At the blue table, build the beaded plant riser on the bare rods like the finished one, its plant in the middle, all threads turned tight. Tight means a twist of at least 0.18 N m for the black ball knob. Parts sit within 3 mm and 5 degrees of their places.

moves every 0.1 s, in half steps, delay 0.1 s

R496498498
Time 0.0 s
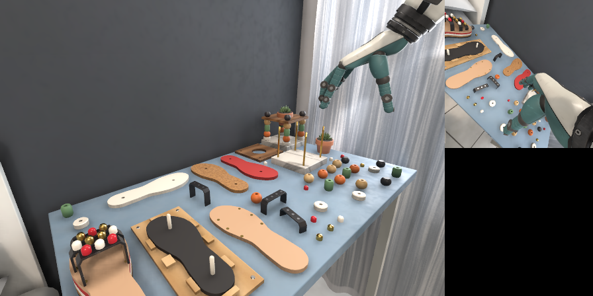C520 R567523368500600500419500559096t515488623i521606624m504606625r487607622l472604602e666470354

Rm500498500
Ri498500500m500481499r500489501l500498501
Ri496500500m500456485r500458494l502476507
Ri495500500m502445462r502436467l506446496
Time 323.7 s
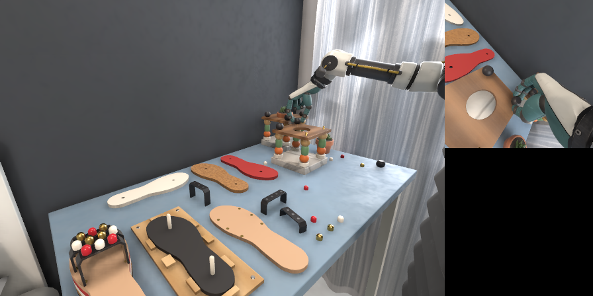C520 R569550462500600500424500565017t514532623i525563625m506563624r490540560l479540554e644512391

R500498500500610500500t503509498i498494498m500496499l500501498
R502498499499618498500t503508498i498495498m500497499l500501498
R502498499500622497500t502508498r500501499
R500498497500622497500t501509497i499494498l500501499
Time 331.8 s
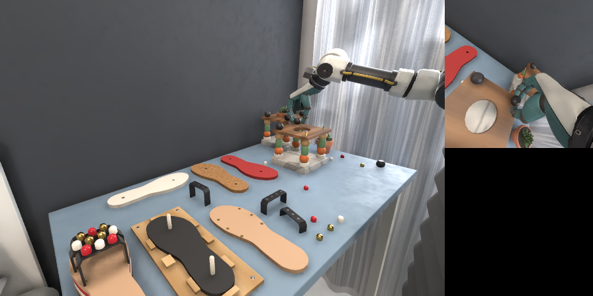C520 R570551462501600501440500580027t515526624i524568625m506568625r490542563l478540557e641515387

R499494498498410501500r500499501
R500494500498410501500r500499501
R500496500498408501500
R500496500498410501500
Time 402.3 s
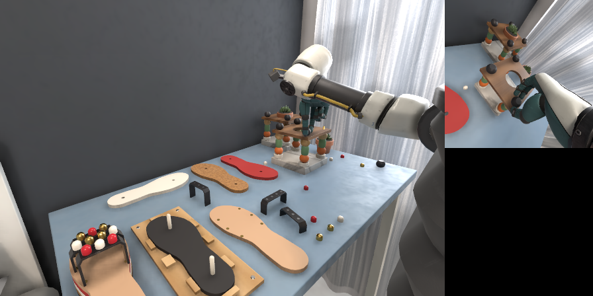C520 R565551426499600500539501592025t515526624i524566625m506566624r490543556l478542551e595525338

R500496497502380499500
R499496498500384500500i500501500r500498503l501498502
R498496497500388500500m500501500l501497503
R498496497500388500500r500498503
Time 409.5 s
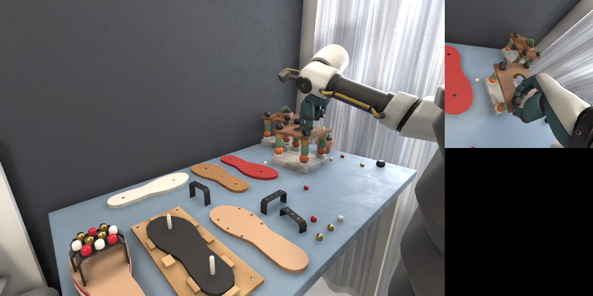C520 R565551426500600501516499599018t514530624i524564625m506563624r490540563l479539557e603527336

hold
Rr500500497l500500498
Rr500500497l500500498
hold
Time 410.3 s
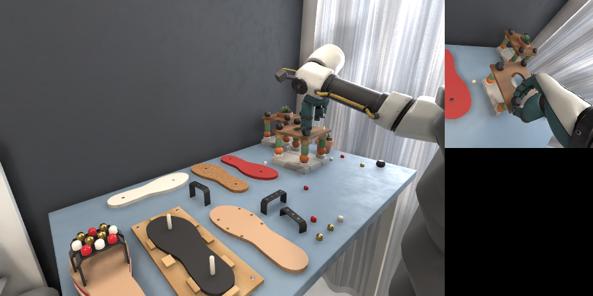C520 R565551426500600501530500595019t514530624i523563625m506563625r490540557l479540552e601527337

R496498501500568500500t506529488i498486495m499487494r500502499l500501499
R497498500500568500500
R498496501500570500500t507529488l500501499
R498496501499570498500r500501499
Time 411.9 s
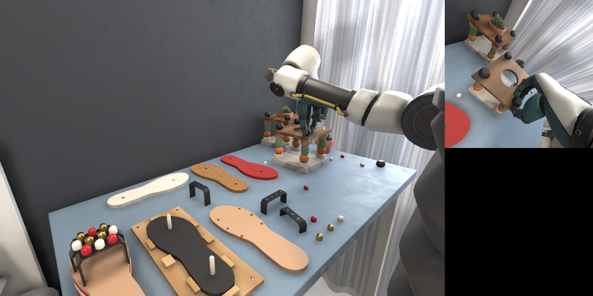C520 R565551426500600499567501575023t511527624i524565625m505566625r490543556l478541551e589523341

R501496494501416502500r500499504l500499504
R499496496501446502500t502499500r500498504
R498496497500478500500r500499505l500500502
Rt501501500
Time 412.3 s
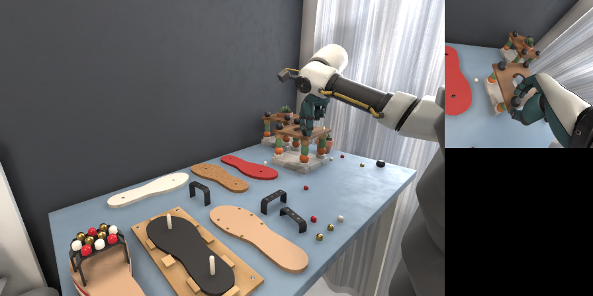C520 R565551426500600500516500599032t514523624i524569625m506570625r490540561l478540555e603527337

hold
Rr500500502l500500502
Rm500500501
hold
Rl501499502
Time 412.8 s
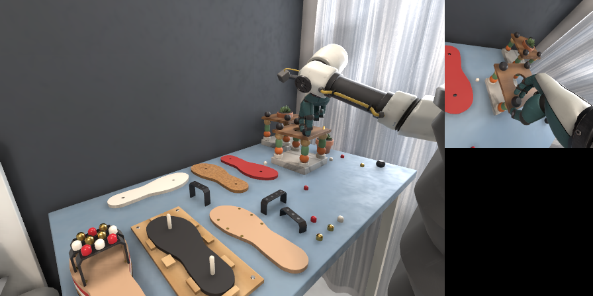C520 R565551426500600500515500599031t515524624i524569625m506570625r490540566l478540558e603527337

hold
Rt500504501i499497501m500494500
hold
Rt500504500i500496500m500494499
Rt500506500i500494500m500494500
Rt500501500i500494500m500499500
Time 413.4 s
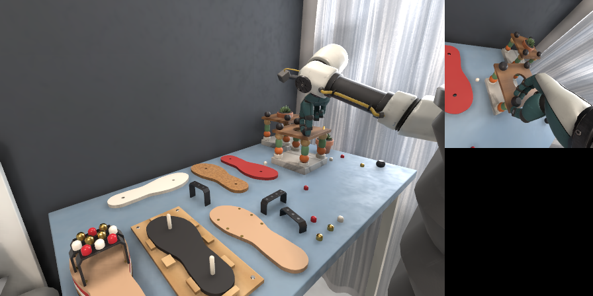C520 R565551426500600500516500599024t515527625i524567626m506565626r490540566l479539560e603527337

Ri500494500
Rt501512496i499495498m500494497r500501499l500501499
Rt502524492i498491496m499488495r500500497l500500498
Rt502526491i498489496m499487495l501500497
Rt502522492i498490496m499489495r500500497l501500497
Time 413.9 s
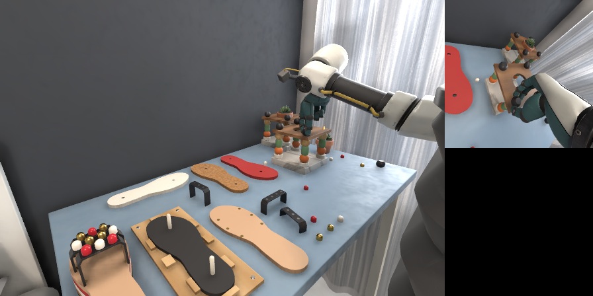C520 R565551426500600500516500599019t515529624i524563626m506563625r490540565l479539559e603527337

Rr500500497
Rt503522492i498489496m500488495r500500497l500500498
Rt504524492i499488497r500500497l500500498
Rt504527490i498487496m500486494r500500497l500500498
Rt505530488i498485495m499485493l500501498
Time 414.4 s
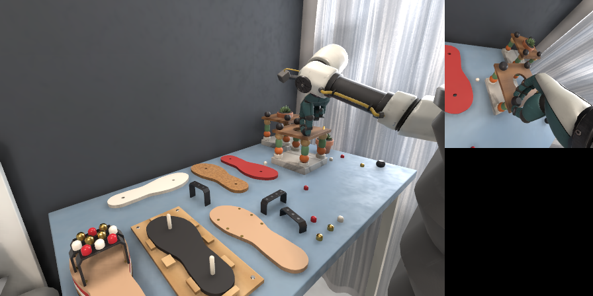C520 R565551426500600500515500599019t514530624i524563625m506563625r491540561l479539555e603527337

R499496498500504500500r500501498l500501498
R499496498500528500500
R499496498500552500500r499501498l500501499
R496496501503566500500
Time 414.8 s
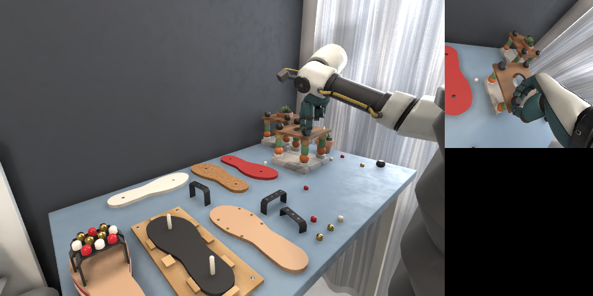C520 R565551426500600500518500598018t514530624i524563625m505562625r491540558l479540553e601527337

R496498501502570499500
R497498500500570500500r500502499l500501499
R500498500500568500500
R502496499500570500500t511530488
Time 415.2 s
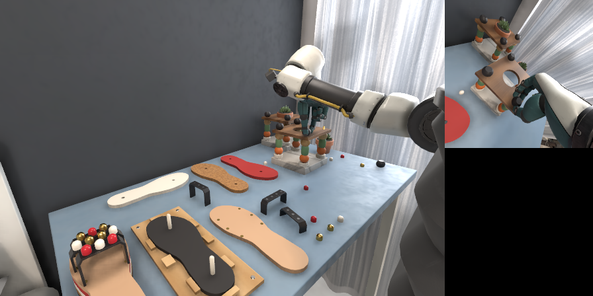C520 R565551426500600501565500576016t510531623i524561625m505562625r490541557l478541552e589524340

R500496497500564500500
R500496497500542500500
R500496497500518500500
Rt513530488
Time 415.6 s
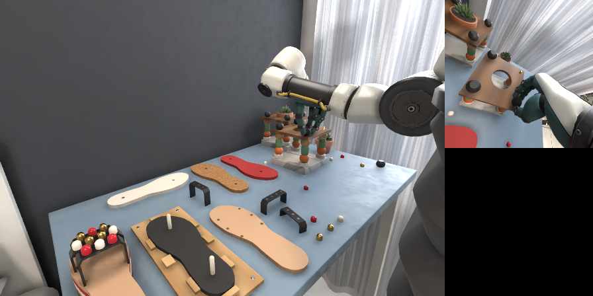C520 R565551426500600501589500546016t509531623i524560625m505562625r490542556l478542551e582518346

hold
hold
Rt514530488m500485493
hold
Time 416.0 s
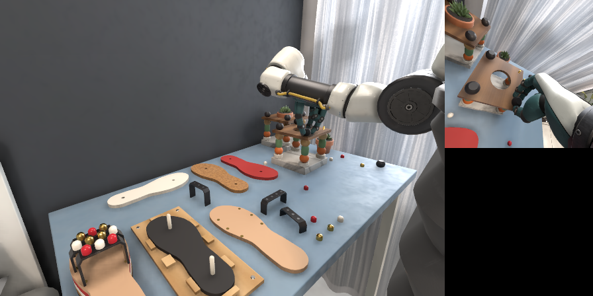C520 R565551426500600501590500543016t510531624i524560625m505562625r490542556l478542551e582518346

hold
R502498499i497487495
hold
hold
R502498499500498500500t507516495i498493497m501492497
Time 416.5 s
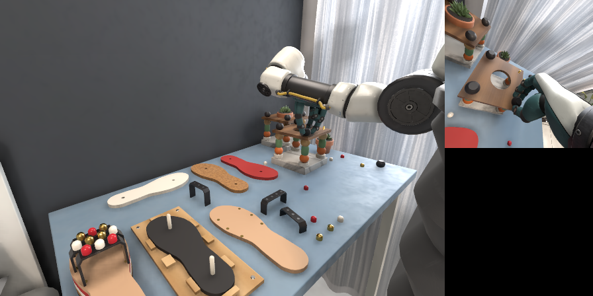C520 R565551426500600501590500543016t513531624i525561625m505562625r490542556l478542551e582518346

R502498499500490500500t499500500i499500500m500499500
R502498496500462500500t500498500i500502500m500502500
R502498496500432500500t500497500i500504500m499504500
R501498494500416500500t501495500i500507500m500508500r500499502l500499501
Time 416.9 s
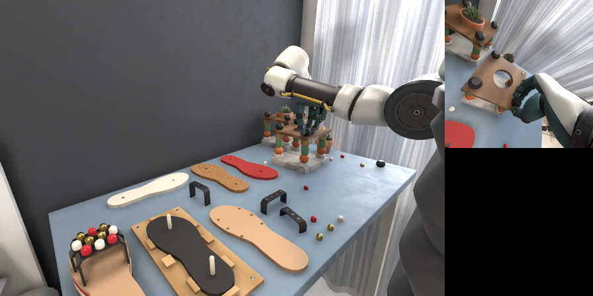C520 R565551426500600500581500558021t513527624i524562625m505564625r490543556l478542551e584520345

R501498494502410499500t501495500i500507500m501507500r500497503l501497503
R499496496503410500500t502497500m501503500r500498506l500499504
R499496496501414502500t502499500m501500500r500499504l500499503
R500494497500444500500t501501500r500500503l500500502
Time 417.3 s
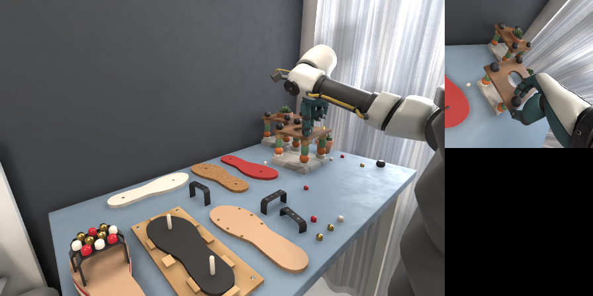C520 R565551426500600500532500595032t514523624i524570625m505570625r490540561l478540554e597526337

Ri499500500r500500502l500500503
Rr500500502
R498498497r500500502l500500503
Rr500500502
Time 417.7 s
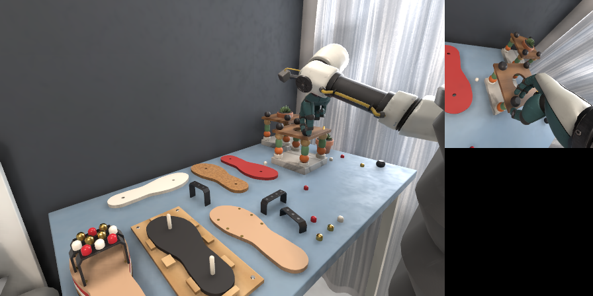C520 R566551426500600500515500599031t515524624i524570625m506570625r490540563l478540557e603527337

Rr500500502l501500501
Rr500500502l501500501
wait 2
Rt500505500i500497500m500496500
hold
Ri500497500m500496500
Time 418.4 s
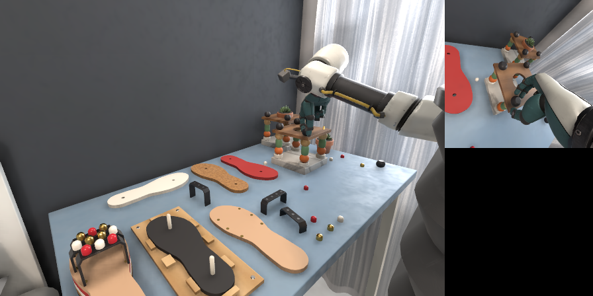C520 R565551426500600500516500599030t515525624i523569625m506569625r490540566l479540559e603527337

Rt500504500i500497500m500496500
Rt500499500i500497500m501496500
Ri500497500m501495500
Rt501506499i500499500m500498499
Rt502518495i499494498m499493496r500500498l500500498
R498498497t503529490i498489496m499488494r500500497
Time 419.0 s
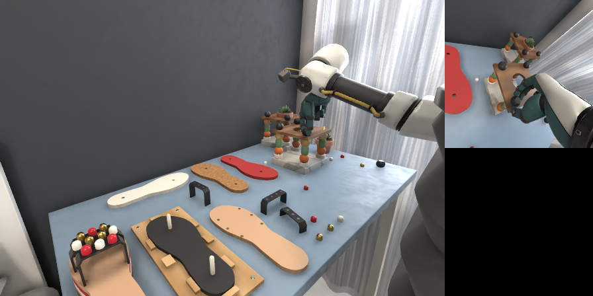C520 R566551426500600500516500599022t515527624i524565625m507563626r490540566l479540559e603527337

Rt503530488i498487495m499486494l501500497
Ri498486495r500500497
Rr500500497l501501498
Ri498485495r500500497l500500498
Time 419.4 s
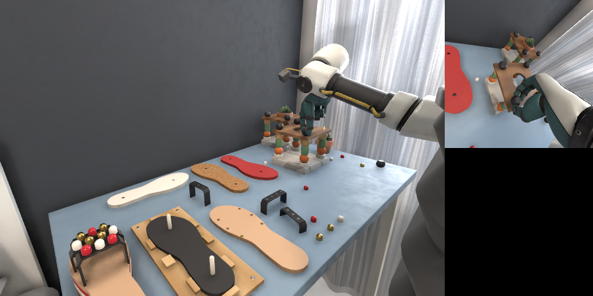C520 R566551425500600500516500599016t514531624i523565625m505561624r490540563l479540557e603527337

Rr500500497l500500498
hold
R497498500501504502500r500501497l500501498
R497498500500526500500
R496498501500552500500
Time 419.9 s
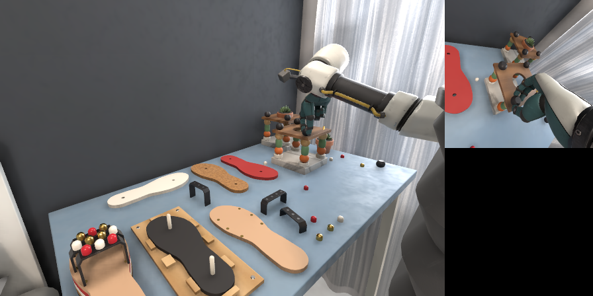C520 R566551425500600500517500599016t514531624i523564625m505561624r490540559l479540554e603527337

R494498502500566500500r499501498l500501498
R497498502500570500500t508528488
R498498501500570500500
R500498500500570500500t512528489i498488496r500502499
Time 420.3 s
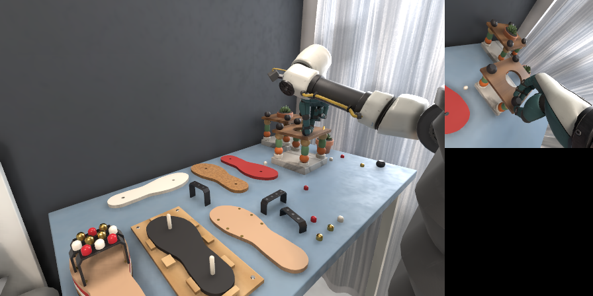C520 R565551426500600500549500587016t509532623i524563624m505562624r490541557l478541552e592525339

R502496499500570500500t514528489i498489496m500486494
R500496497499566498500t516529488
R500496497499544498500
hold
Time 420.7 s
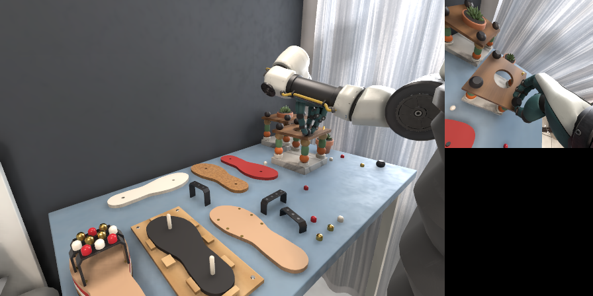C520 R565551426500600500587500550015t507532623i524561624m506563625r490543556l478542551e583519345

Rt517529488
hold
Rt518529488i497489496
hold
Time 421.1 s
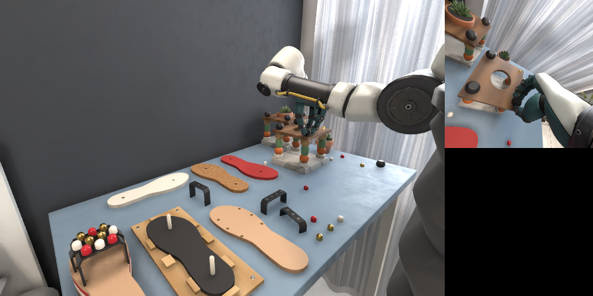C520 R565551426500600500590500543015t508532623i525561624m506563625r490543556l478542551e582518346

hold
R502498499502500499500t509515496i498494498m500492497
R502498499502490499500t499500500i500499500m500499500
R502498496501458502500t499498500i500502500m500502500
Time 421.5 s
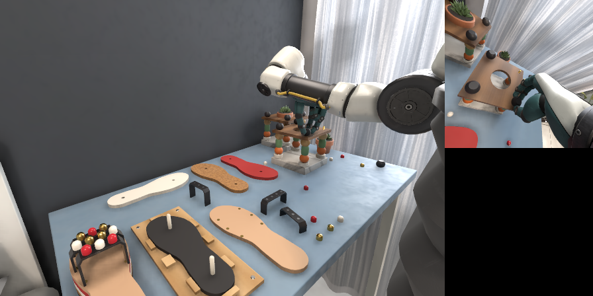C520 R565551426500600500590500544016t509532623i525561624m506563625r490543556l478542551e582518346

R502500496501424502500t500497500i500504500m500504500
R501498494500406500500t502494500i500508500m500507500r500499502l500499501
R501496494500408500500t505494500i499508501r500497503l501497503
R499494496503438500500t506496500i499504501m500503500r500498506l500498505
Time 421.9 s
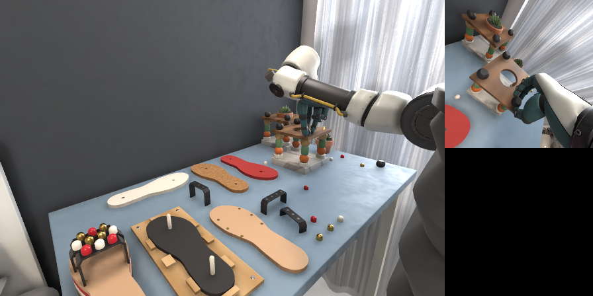C520 R565551426500600500562500578024t509527624i525565624m506567625r490543556l478542551e590524340

Rr500499504l500499503
R497496500500496500500t502501500m501500500r500500503l500500502
R497498500t501501501r500500502l501500502
Rr500500502
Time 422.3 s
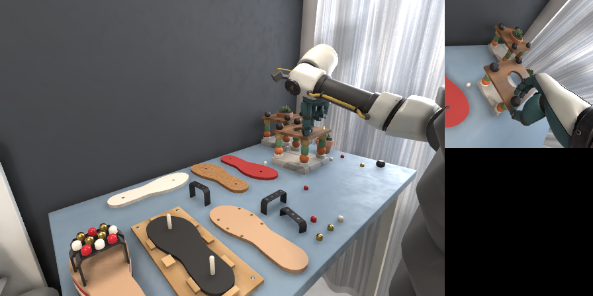C520 R565551426500600500539500592032t514523624i524570625m506570625r490540561l478539555e597526337

Rr500500502
Rr500500502l500500502
Rr500500502
Rr500500502l500500502
Rt500506500i500495500m500496500
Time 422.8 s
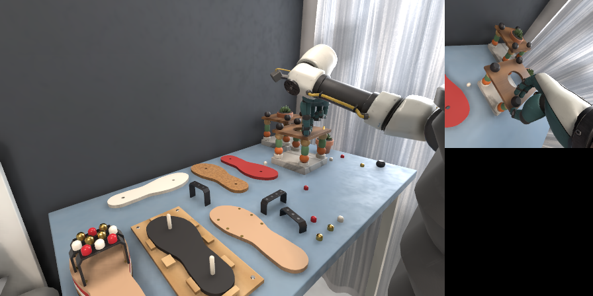C520 R565551426500600500539500592031t515524625i524569625m507570625r490540565l478539559e597526337

hold
Rt500506500i500495500m500495500
Rt500500499i500495500m500495500
Ri500499500
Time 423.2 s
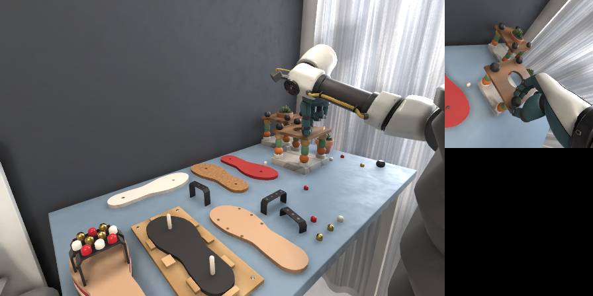C520 R565551426500600500539500592022t515528625i524565626m507565625r490540566l478539559e597526337

Rm500495500
Rt501513497i499494498m499496498r500500499l500500499
Rt503524493i498488496m499492496r500500497l501500497
Rt503525492i498488496m499491495
Rt503522493m500492496r500500497
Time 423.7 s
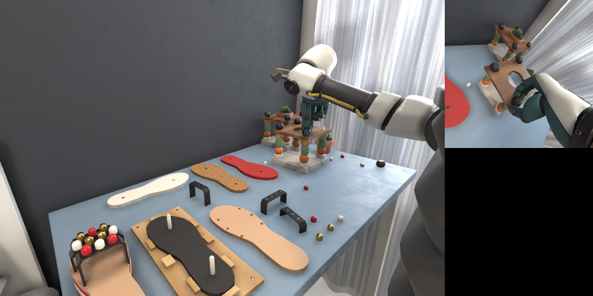C520 R565551426500600500539500592018t514530624i524564625m506563625r490540564l479539558e597526337

Rr500500497l501501498
Rl501500498
Rr500500497l500500498
Rt503521493r500500497l500500498
hold
R499496498500504500500r500501498l500501498
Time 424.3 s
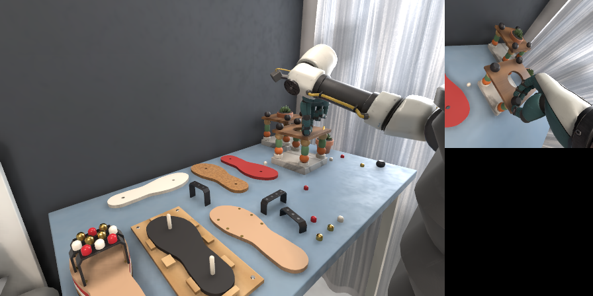C520 R565551426500600500539500592018t514530624i524564625m506563624r490540560l479539554e597526337

R499496498500526500500
R499498498500552500500
R497496500502566499500t504522492i498488496m499491496r499501499l500501499
R497496500502570499500t507525491i498487496m499489495
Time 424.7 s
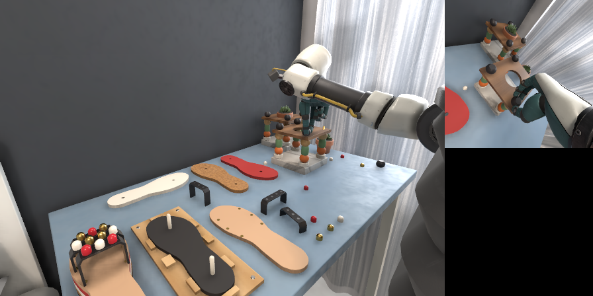C520 R565551426500600500550500587018t513530624i524563625m506563625r491541558l479540552e592525339

R500496500500570500500t510528489i498487495m499487494l500501499
R500496500500566500500t512529489i497486495m500487494r500501499
R502498499499542498500t513529489m500486494
Rt514528489i497488496r500501499
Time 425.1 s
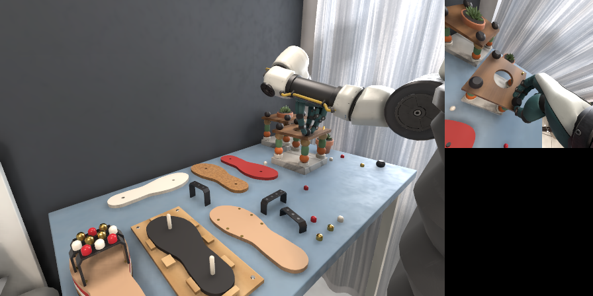C520 R565551426500600501584500554015t508531623i525560624m506563624r490542557l478542551e583519345

Rt516529489i497489496
hold
Rt518529489
hold
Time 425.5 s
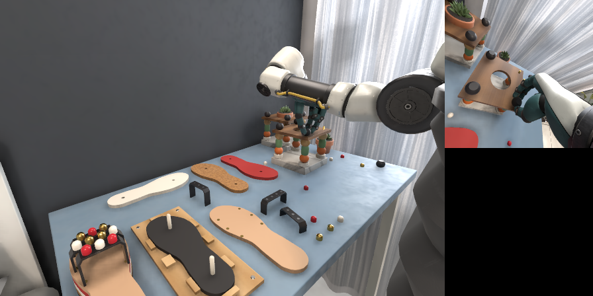C520 R565551426500600500590500543015t507532623i524560624m507563624r490543556l478542551e581518347

R502498496t519529488
Rt509515496i498494498m499492497
R500498497t498500500i500499500m500499500
R500496497t497498500i500502500m500502500
Rt498497500i500504500m500504500
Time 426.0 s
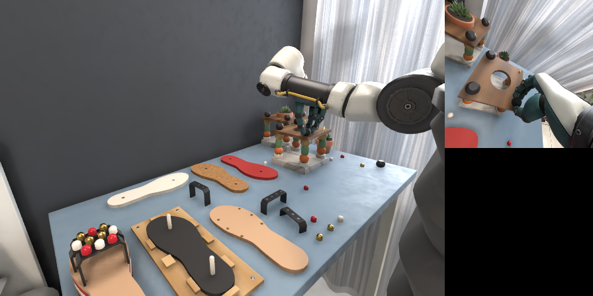C520 R565551426500600500590500543018t508530624i525561625m507564625r490543556l478542551e581518347

R502488496t502490500i500511500m500511500r500499502l500499501
R502474496t506478500i501523500m500519500r500497503l500499503
R509464496501494502500t506483500i499519500m500514500r500498506l500499503
R521464495501486502500t505490500i499510500r500499504l501499506
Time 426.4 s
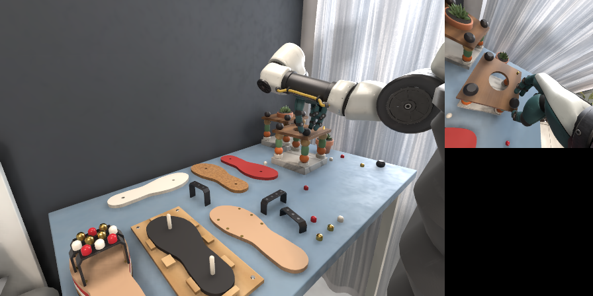C520 R565548426500600500590500543048t511515624i525578625m507579625r490540558l478541553e581518347

R541476492500474500500t502499500m499501500r500500503l501499505
R562488490500462500500t502501500r500500502
R574504486500454500500r500500502l500499502
R575518485500452500500r500500502
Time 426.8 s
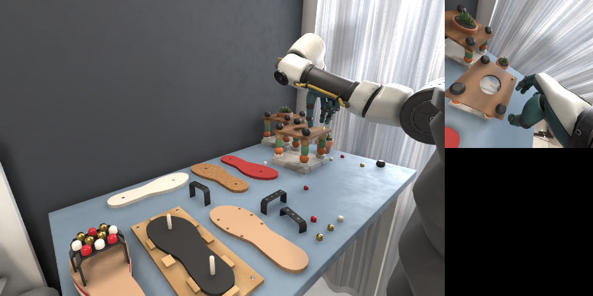C520 R575544425500600500579500561057t514511624i524583625m506582625r490540563l479540558e591522345

R569532486500456500500r500500502
R558546488502462499500r500500502
R545548490502470499500
R529538492500480500500
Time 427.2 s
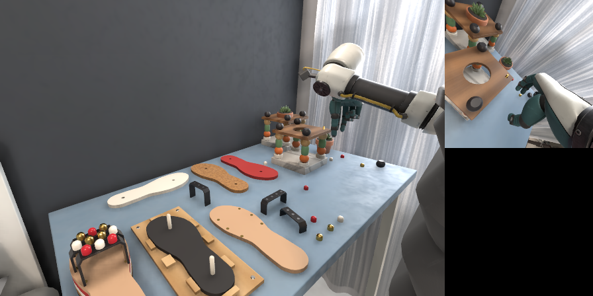C520 R588551423500600500560500580056t515511624i524582625m506582625r490540565l478539559e615526339

R516522495500488500500
hold
hold
hold
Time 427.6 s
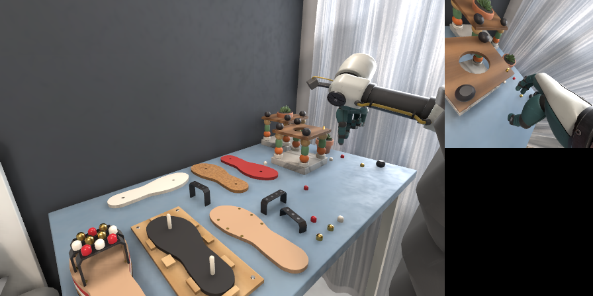C520 R592557422500600500551500586056t515511624i524582625m506582625r490540566l478539559e624526336

hold
hold
R497498500
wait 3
B500497500
B499489501
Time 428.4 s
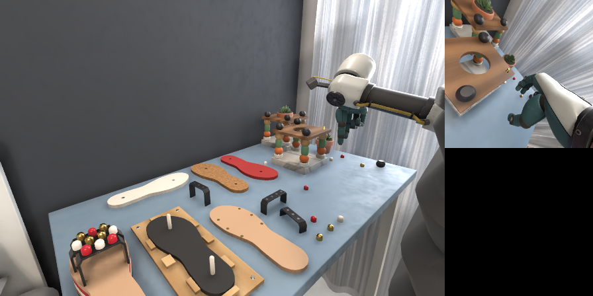C520 R592557422500600500551500586056t515511624i524582625m506582625r490540566l478539559e624526336

B498478503
R505500504 B497469505
B497465505
B497467504
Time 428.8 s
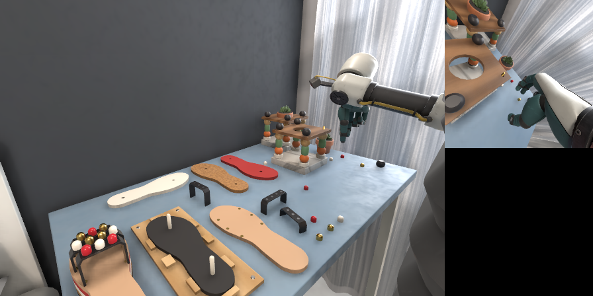C520 R596557427500600501551499586056t515511624i524582625m506582625r490540566l478539559e630526341

B498473503
B499484502
hold
hold
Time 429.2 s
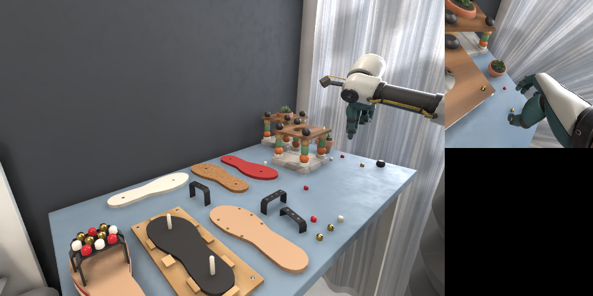C520 R606557436500600500550500587056t515511624i524582625m506582625r490540566l478539559e638526349

hold
hold
hold
hold
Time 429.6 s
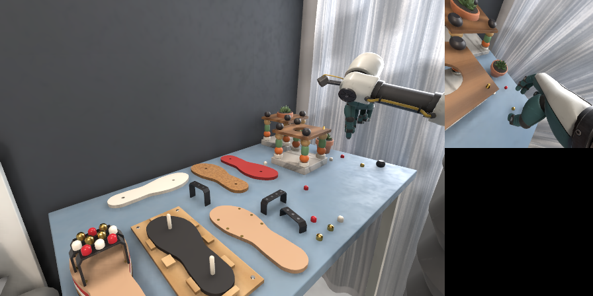C520 R604556434500600501550499587056t515511624i524582625m506582625r490540566l478539559e638526349

hold
hold
hold
R511502495500492500500
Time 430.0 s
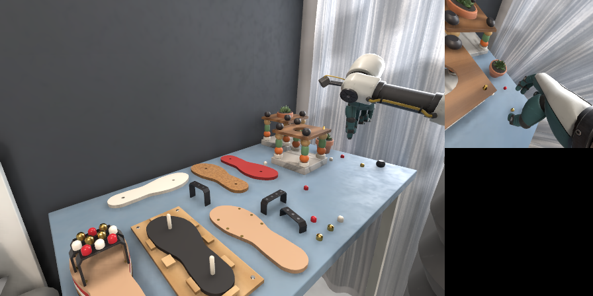C520 R605557435500600500550500587056t515511624i524582625m506582625r490540566l478539559e638526349

R529512496500482500500
R554522493500468500500
R571530488500456500500
R581534485500448500500
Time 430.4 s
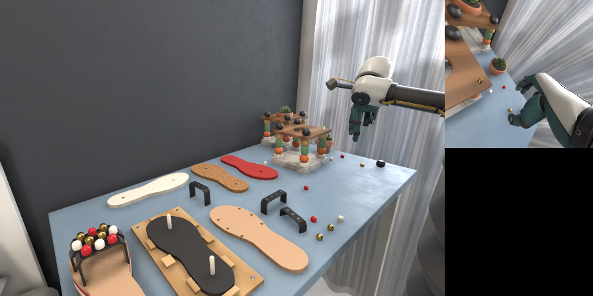C520 R610560435500600500539500592056t515511624i524582625m506582625r490540566l478539559e650523348

R583534484500446500500
R569532486501454502500
R552530489501464502500
R528528494500478500500
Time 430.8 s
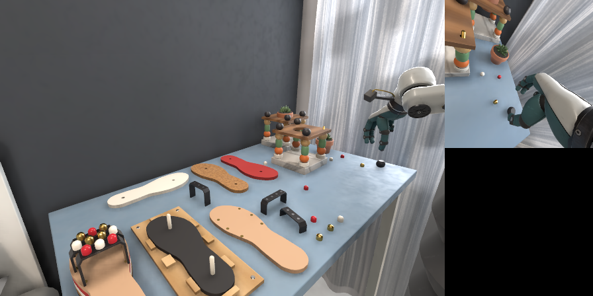C520 R625566432501600500508500600056t515511624i524582625m506582625r490540566l478539559e680502349

R512526496500490500500
R502516499
R500504500500500500500
hold
